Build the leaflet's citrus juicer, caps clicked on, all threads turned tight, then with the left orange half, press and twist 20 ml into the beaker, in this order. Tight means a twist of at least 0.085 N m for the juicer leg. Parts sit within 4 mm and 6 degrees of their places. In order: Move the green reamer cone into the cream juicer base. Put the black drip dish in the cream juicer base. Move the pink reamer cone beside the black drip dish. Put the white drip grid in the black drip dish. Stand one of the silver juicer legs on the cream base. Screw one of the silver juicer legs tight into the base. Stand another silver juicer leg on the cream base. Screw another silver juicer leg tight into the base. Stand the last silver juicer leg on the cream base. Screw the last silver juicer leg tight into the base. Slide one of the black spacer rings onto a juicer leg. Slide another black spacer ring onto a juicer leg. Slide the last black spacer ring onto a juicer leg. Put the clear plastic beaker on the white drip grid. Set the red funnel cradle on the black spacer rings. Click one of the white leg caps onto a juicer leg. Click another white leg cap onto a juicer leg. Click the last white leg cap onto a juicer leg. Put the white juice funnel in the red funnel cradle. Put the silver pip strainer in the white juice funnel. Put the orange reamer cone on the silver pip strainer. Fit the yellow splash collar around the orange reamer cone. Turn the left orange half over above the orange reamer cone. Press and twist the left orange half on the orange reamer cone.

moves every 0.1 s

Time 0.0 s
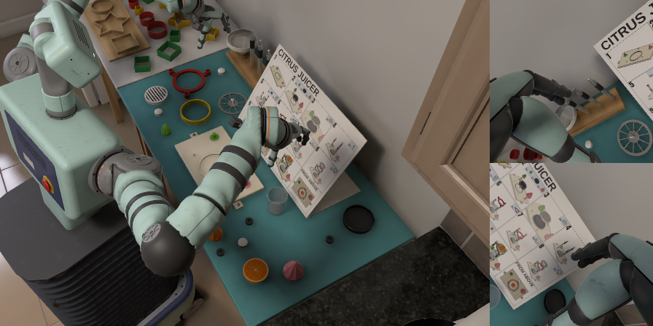C553 R519718417500600500573500569081t513490603i518589604m503590605e463683338 L474715513500600500428500431081t513510603i518411604m503410605e393677535

R498498500 L498498500
B502501494
B506503480
B510506463
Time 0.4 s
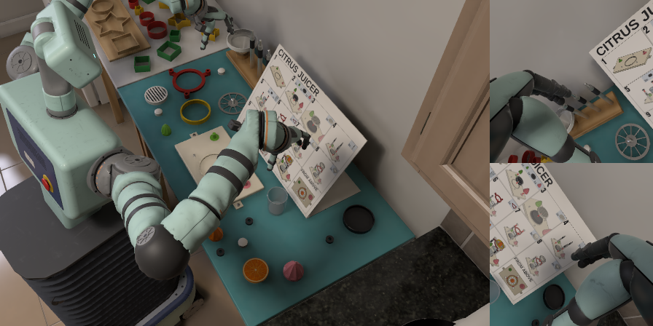C553 R519718412500600500575500566081t513490603i518589604m503590605e461683338 L478714510500600500425500434081t513510603i518411604m503410605e396677536

B514508449
B517509442
B517509442
B514507451
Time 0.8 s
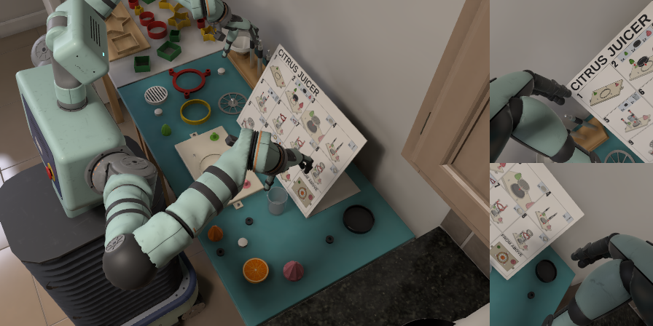C553 R518718397500600500585500552081t513490603i518589604m503590605e448683333 L494715501499600500415500448081t513510603i518411604m503410605e416677539

B509505466
B504503484
hold
hold
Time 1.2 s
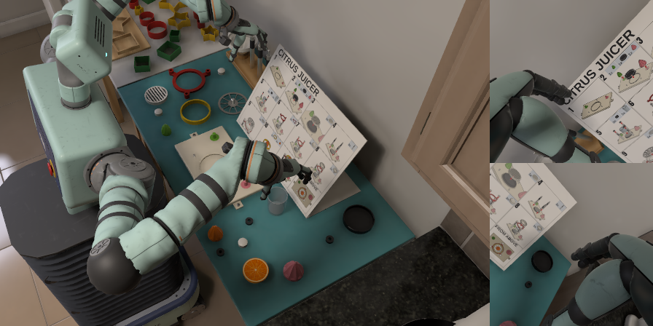C553 R516718392500600500588500548081t513490603i518589604m503590605e442683331 L497714497500600500412500452081t513510603i518411604m503410605e424677539

hold
hold
L500500501
hold
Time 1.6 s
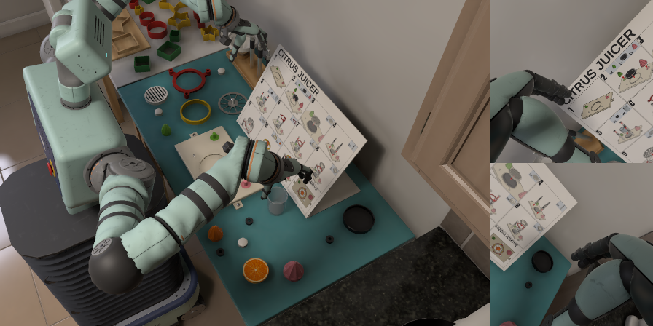C553 R517718393500600500588500548081t513490603i518589604m503590605e443683331 L498715497500600500413500452081t513510603i518411604m503410605e424677539

hold
hold
hold
hold
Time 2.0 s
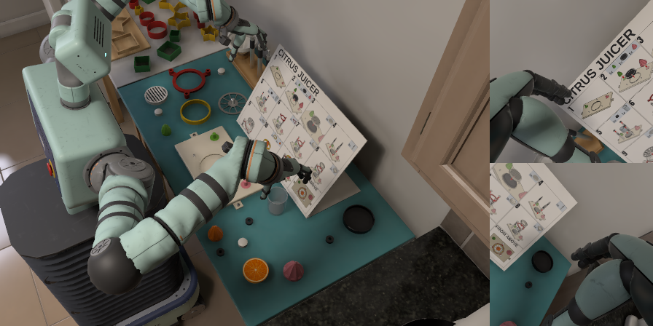C553 R517718393500600500588500548081t513490603i518589604m503590605e443683331 L497715497500600500413500452081t513510603i518411604m503410605e424677539

R499499501 L499500501
Re503495499 Le501499500
R498499500e503491498 Le500496500
R498499500e503487497 L498499500e500494499
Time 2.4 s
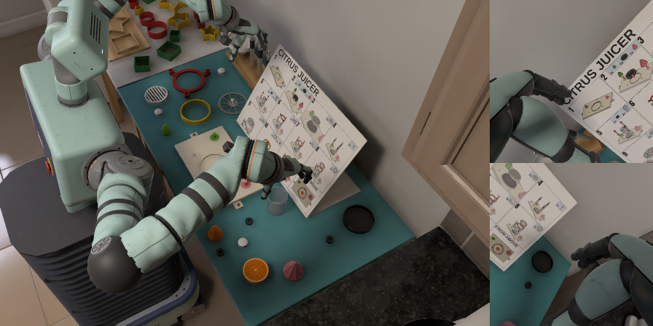C553 R517718393500600500588500548081t513490603i518589604m503590605e443681331 L497715497500600500413500452081t513510603i518411604m503410605e424676540

Re505486497 Le500494499
Re505484497 Le500492499
Re505483497 Le500492499
Re505483497 Le500492499
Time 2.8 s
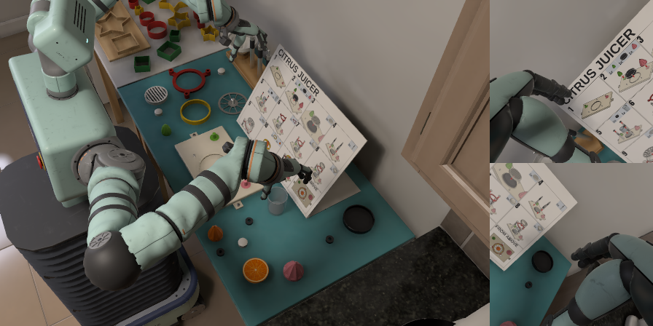C553 R517718393500600500588500548081t513490603i518589604m503590605e444674329 L497715497500600500413500452081t513510603i518411604m503410605e424672539

Re505484497 Le500491499
Re505485498 Le500492499
R498498500e505487498 L498498500e500493499
Re505490498 L498498500e500494499
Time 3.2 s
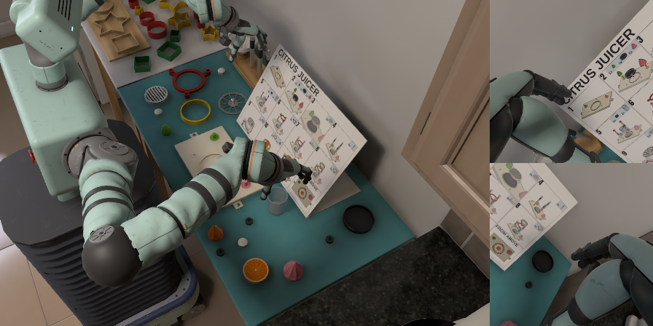C553 R517718393500600500588500548081t513490603i518589604m503590605e445667328 L497715497500600500413500452081t513510603i518411604m503410605e423668539

R498497501e504492499 Le500495499
Re503495500 L498498501
hold
hold
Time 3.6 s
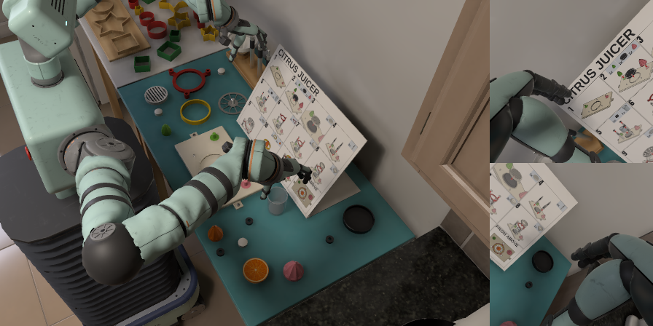C553 R517718393500600500588500548081t513490603i518589604m503590605e446664328 L497715497500600500413500452081t513510603i518411604m503410605e423666539

hold
hold
hold
L490506500500504500500t500495501i500505501m500506500
L482516501500509500500t500489501i500511501m500511500
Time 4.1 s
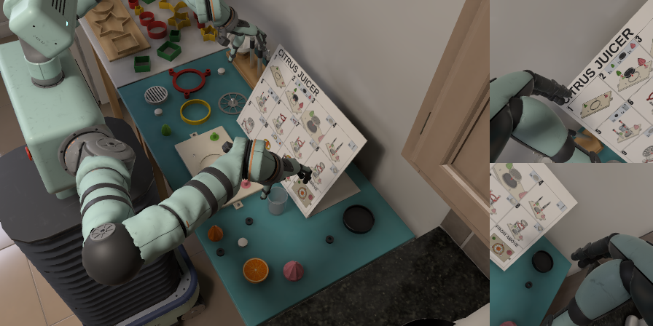C553 R517718393500600500588500548081t513490603i518589604m503590605e446665328 L496716497500600500411500454081t513509604i518413605m503412605e422667540

L474525502500513500500t500489501i500512501m500512500
L468530502500516500500t500488500i500511500m500512500
L465533502500518500500t500489500i500511500m500512500
L465534502500518500500t500497500i500501500m500501500
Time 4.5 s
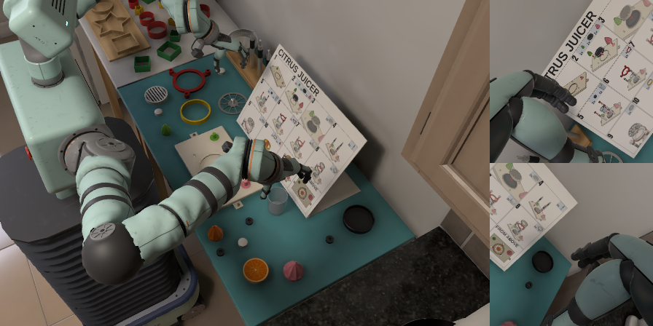C553 R517718393500600500588500548081t513490603i518589604m503590605e446665328 L483730498500600501403500475054t513494605i518428606m503428605e415676551

L465534501499518500500t500486499i500508499m500505499
L466534501499518501500t500496500i500503500m500504500
R499498500 L466534502500518501500t500500499i500501500m500502500
L465534502500517500500t500502500i500500501m500502500
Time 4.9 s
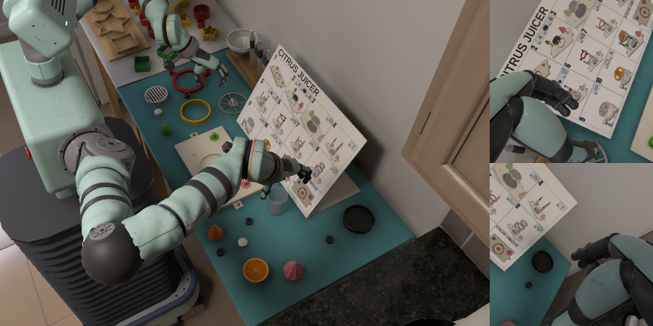C553 R517718393500600500588500548081t513490603i518589604m503590605e446665328 L469745498500600500400500503043t513488604i518432605m503432605e405688561

L465534502500517500500i500501500m500501500
L465534502500518501500
L465533501500518501500
L466534501499518500500
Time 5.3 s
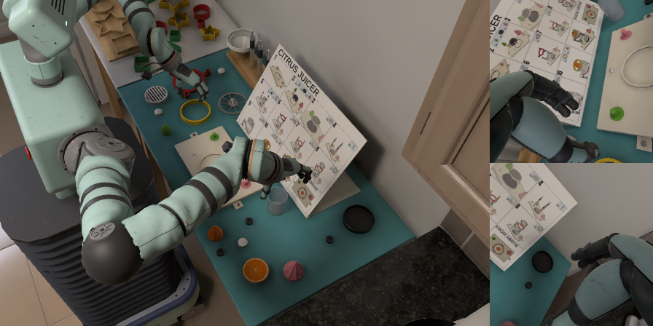C553 R517718393500600500588500548081t513490603i518589604m503590605e446665328 L454761499500600501404500529043t513489604i518433606m503433605e393699567

L466534502499517500500
L466534502500517500500
L466534501500518500500
L467533501500517501500
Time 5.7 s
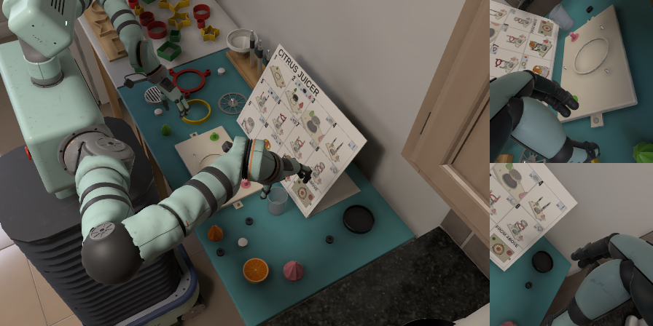C553 R517718393500600500588500548081t513490603i518589604m503590605e446665328 L439776499501600500416501554043t513488604i518433606m503433605e380707569

L474527501500513501500
L483519501500509500500
L491510501
hold
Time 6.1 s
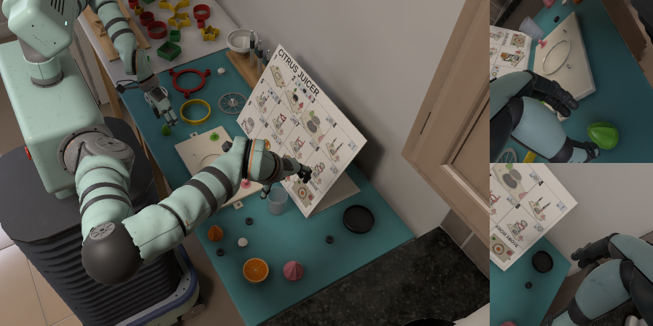C553 R517718393500600500588500548081t513490603i518589604m503590605e446665328 L431786500501600500424500566043t513488604i518433606m503433605e376710570

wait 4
L499498500
hold
L499498500
hold
hold
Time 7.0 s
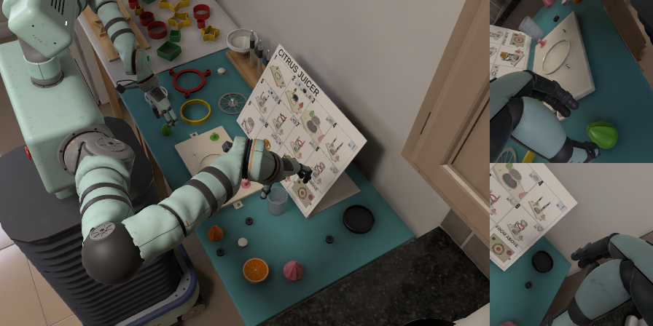C553 R517718393500600500588500548081t513490603i518589604m503590605e446665328 L431785500500600500424500565043t513488604i518433606m503433605e376710570

L499507499
L499516498
L498519498
L498517499500501500500
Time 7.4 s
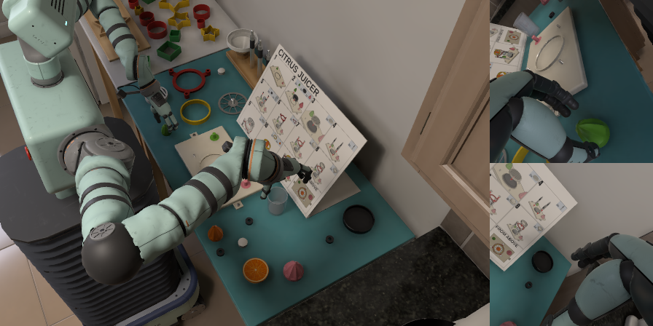C553 R517718393500600500588500548081t513490603i518589604m503590605e446665328 L431791499500600500424500565043t513488604i518433606m503433605e376715569

L499515500
L499512500
L499506500
hold
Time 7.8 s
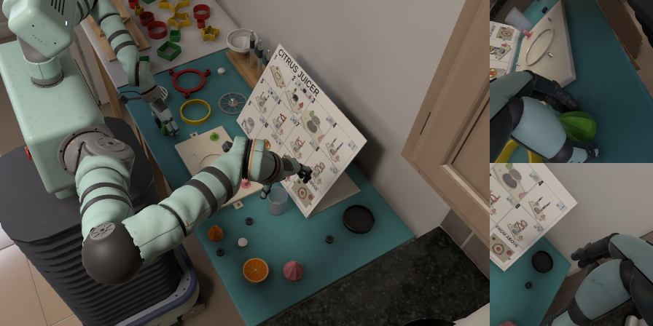C553 R517718393500600500588500548081t513490603i518589604m503590605e446665328 L431797499500600500425500566043t513488604i518433606m503433605e376718568

hold
Lt500497500i500503500m500503500
Lt500492500i500509500m500508500
Lt500488500i500512500m500512500
Lt500489500i500512500m500512500
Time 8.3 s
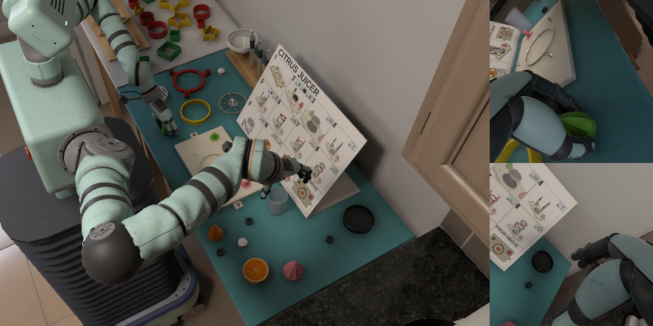C553 R517718393500600500588500548081t513490603i518589604m503590605e446665328 L431797499500600500425500566027t513481605i518442606m503442605e376719568

Li500504500m500505500
Lt500496498i500505498m500501499
Lt501485496i499510497m500503498
Lt502475491i499517494m500507497
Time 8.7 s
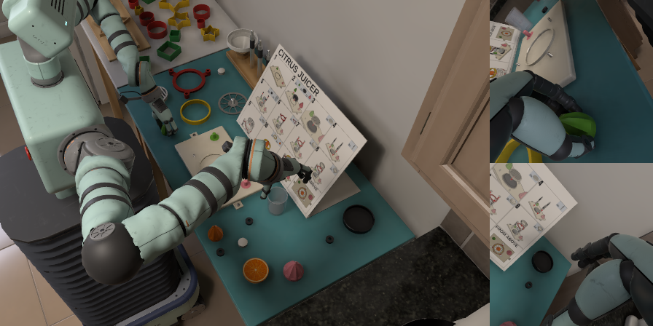C553 R517718393500600500588500548081t513490603i518589604m503590605e446665328 L431797499500600500425500566024t513480604i518444606m503443605e376718568

L499498500t503473491i499518494m500508497
L499489500t503473490i499519493m501509496e503491502
L500478499500499500500t503474491m501510497e503484503
L506470498500495500500e504484503
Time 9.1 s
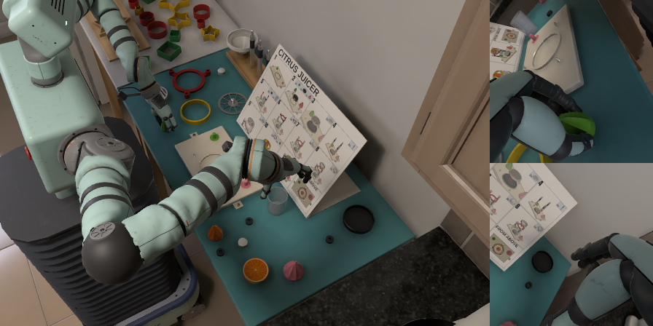C553 R517718393500600500588500548081t513490603i518589604m503590605e446665328 L432791499500600500424500565023t513479604i517444605m503444605e377715569

L514468497500491500500
L521479496500486500500
L527491494500483500500
L529498494500482500500
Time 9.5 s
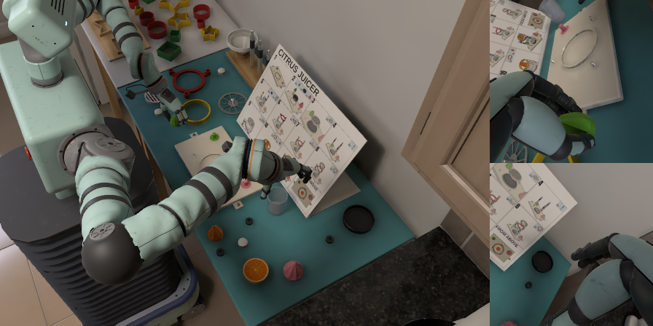C553 R517718393500600500588500548081t513490603i518589604m503590605e446665328 L442784497499600500412499547023t513479604i517445605m503444605e382715568

L529500494500481499500
L528500494500481499500
L528499494500481499500
L529499493500481499500
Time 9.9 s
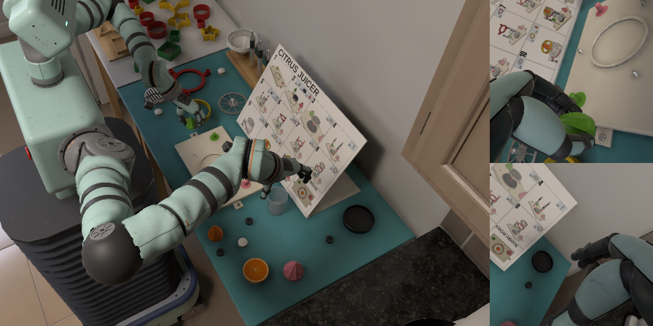C553 R517718393500600500588500548081t513490603i518589604m503590605e446665328 L455784494500600499402500520023t513479604i517445605m503444605e392724562

L529499493501481499500
L529499494501481499500
L528500494500482500500e525511479
L522504495500485500500t501473490e521510481
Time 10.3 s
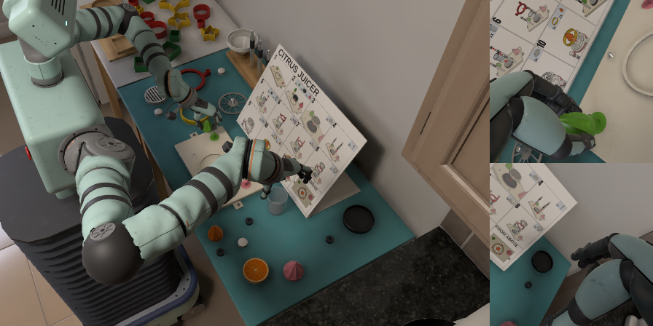C553 R517718393500600500588500548081t513490603i518589604m503590605e446665328 L468784491499600499400499492023t513479604i517445605m503444605e403730554

L515508497501489499500e513511485
L507506499501494499500
L502501500500498499500
L499499500
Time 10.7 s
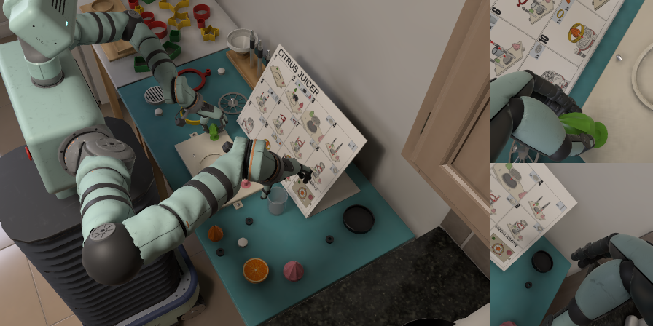C553 R517718393500600500588500548081t513490603i518589604m503590605e446665328 L471787491500600500401500484023t512479604i517445605m503444605e407733550

hold
hold
hold
L499500500
L499501501499500500500
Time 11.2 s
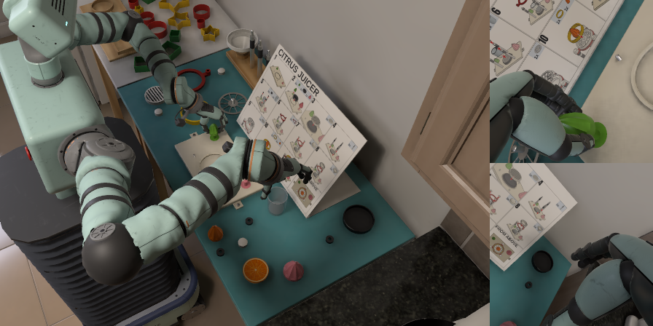C553 R517718393500600500588500548081t513490603i518589604m503590605e446665328 L471787491500600500401500485023t512479604i517445605m503444605e406733549

L499503501
L499505500
L499507500
L499508500
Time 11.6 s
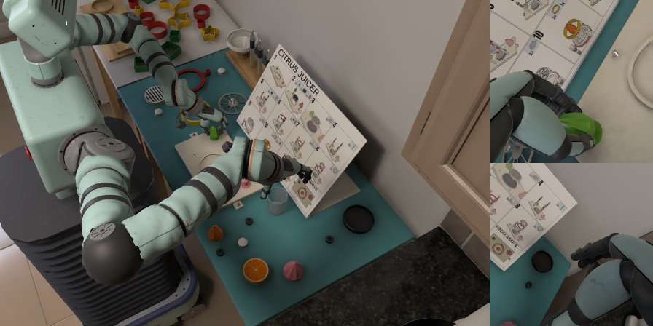C553 R517718393500600500588500548081t513490603i518589604m503590605e446665328 L471790491500600499401500484023t512479604i517445605m503444605e406735549

L499509500
L499510501
L498506501
hold
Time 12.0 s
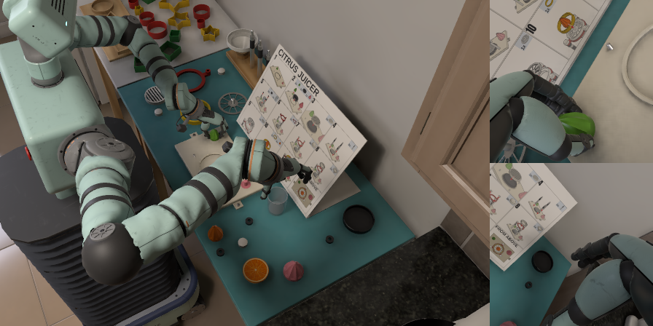C553 R517718393500600500588500548081t513490603i518589604m503590605e446665328 L471794491500600499401500484023t512479604i517445605m503444605e405737548

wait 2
Rt500497499i500504498m500501499
Rt500490495i500511494m500507496
Rt499485491i500520488m500512493
Rt500484489i500517488m500517489
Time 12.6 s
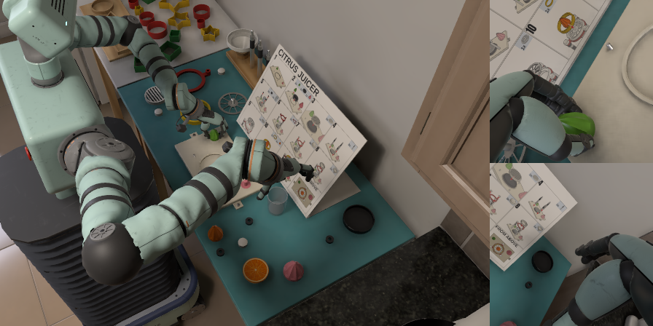C553 R517718393500600500588500548081t512478597i518601598m503599600e446665328 L471794491500600499401500484023t512479604i517445605m503444605e405737548

Rt500489490i500513490m500512491
Ri500508493m500509493
Ri500503496m500505496
hold
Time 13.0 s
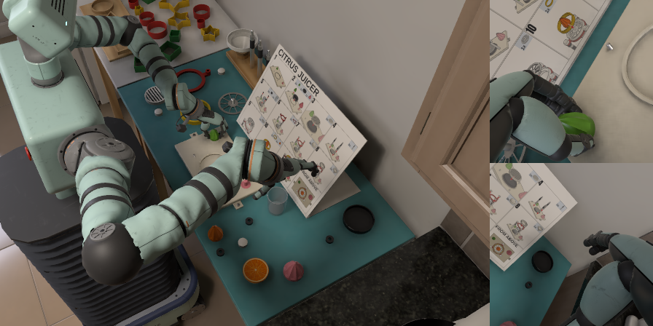C553 R517718393500600500588500548081t512470589i518610590m503610591e446665328 L471794491500600499401500484023t512479604i517445605m503444605e405737548

Rt500499499 Lt501480494i500513496m500507497
Lt500493499i500505499m500503499
Lt500501500i500499500m500499500
Lt500501500
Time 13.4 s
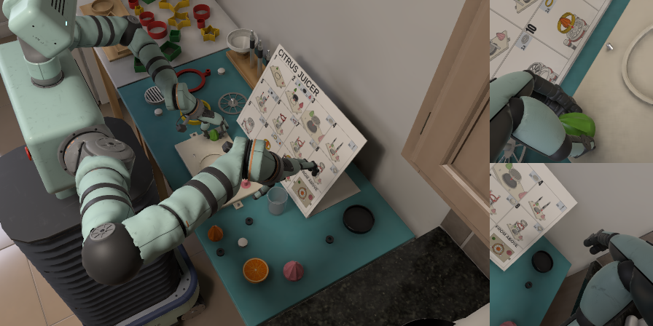C553 R517718393500600500588500548081t512469589i518610589m503611591e446665328 L471794491500600499401500484026t512481605i517443606m503443605e405737548

Lt500501500i500498500m500498500
Lt500502500i500498500m500498500
Lt500505500i500494500m500494500
Lt500509500i500488500m500489500
Lt500506500i500488500m501489500
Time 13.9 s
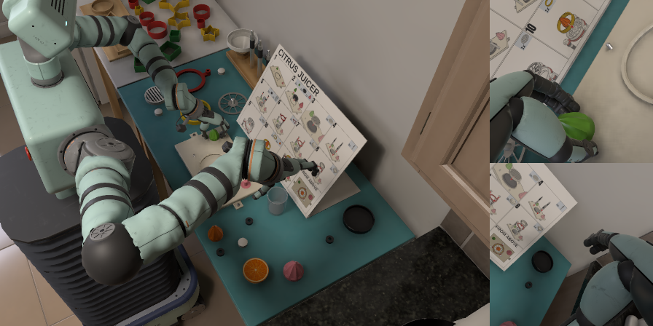C553 R517718393500600500588500548081t512469589i518610589m503611591e446665328 L471794491500600499401500484041t512488605i517435606m503435605e405737548

Li500490499m501491500
Lt501500500
Li500501500m500497500
R500500501t500502503i500497503m500497503 L499497500i500504501
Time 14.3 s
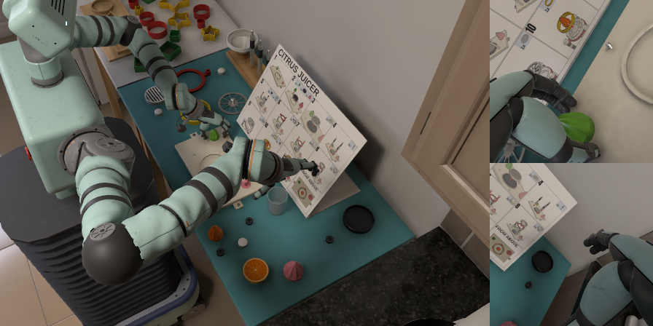C553 R517718393500600500588500548081t512469589i518610590m503611591e446665328 L471794491500600499401500484047t513489605i517429605m504429605e405737548

R506507503500499500500t500508507i500492507m500491507 L499489500t500494500m499500500
R514516507t500511509i500488509m500488509 L499479502t501487499i500507500m500505500
R523525511500498500500t500510507i500489508m500489508 L498470510500502500500t501481496i500511498m500508499e500479513
R529533514500497499500i500494504m500495503 L497466519500505500500t500505500i500499500m500503500e494471521
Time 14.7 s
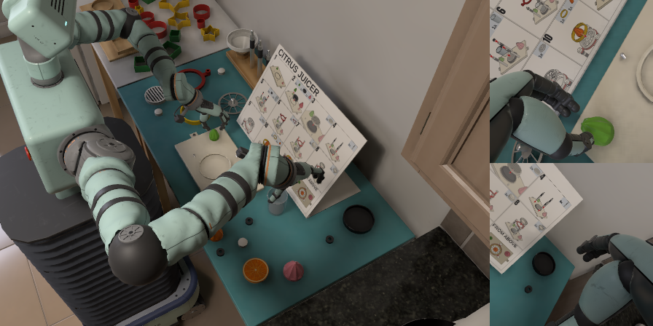C553 R525727396499600500586501551081t512480598i518598599m503598601e455669329 L470784493500600499401500487026t514475603i517439605m504434605e405732551

R532536515500497499500t500504502i500496502m500497502 L495471530500509500500t499511501e483469527
R532537515500497499500t500500501i500496502m500497501 L492478540500511500500e473468529
R531536515500497499500t500503501i500491504m500494502 L491480544500511500500i500498500
R532536515500497498500t500497498i500501500m500499500 L491480545500512500500
